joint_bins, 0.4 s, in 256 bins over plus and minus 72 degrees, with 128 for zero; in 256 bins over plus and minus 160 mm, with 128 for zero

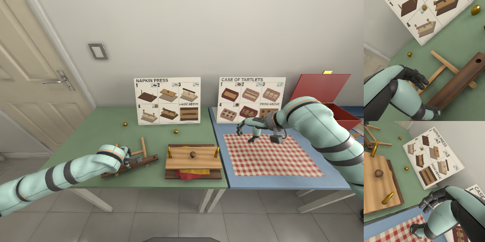R joints 36 60 -8 122 99 -102 47, 469 -253 201, 0 0 -100, 86 50 0, 32, tips 13 17 104, 20 62 105, 6 62 105. L joints 39 61 -46 129 63 -112 122, 442 245 64, 0 0 -100, -93 -36 -1, 46, tips 13 -10 104, 20 -69 105, 6 -68 105. Torso joints 239. Base. Head 0 34. Camera 150 0 571, 74 0 -67, 0 -100 0

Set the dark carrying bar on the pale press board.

128 128 128 128 128 128 128 101 128 128 128 128 128 128 128 128 128 124 124 124 122 116 136 124 146 128 128 128 128 128 128 128 128 128 128 128 128 128 128 128
